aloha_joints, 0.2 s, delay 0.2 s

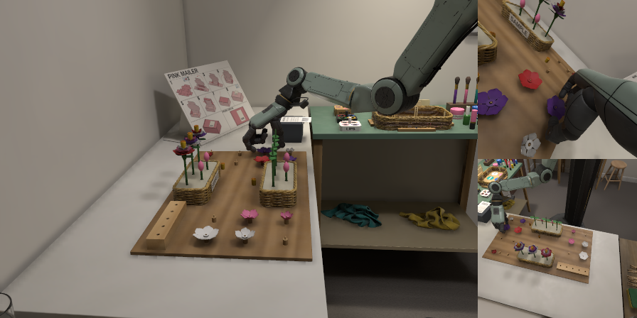R joints 6 25 72 33 -77 -60, 692 52 805, 2 2 -100, 62 79 2, 32, tips 21 21 132, 21 92 134, 8 52 90, -13 49 79. Torso joints 664. Base. Camera -197 1060 1261, 67 -66 -34, -72 -70 -4
[0.110, 0.440, 1.257, 0.571, -1.341, -1.044, 0.28, 0.021, 0.021, 0.132, 0.021, 0.092, 0.134, 0.008, 0.052, 0.090, -0.013, 0.049, 0.079, 0.664, 0.000, 0.000, 0.000]

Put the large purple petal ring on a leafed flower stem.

[0.109, 0.440, 1.257, 0.570, -1.341, -1.044, 0.08, 0.022, 0.031, 0.129, 0.023, 0.081, 0.130, 0.008, 0.052, 0.089, -0.013, 0.049, 0.080, 0.664, 0.000, 0.000, 0.000]
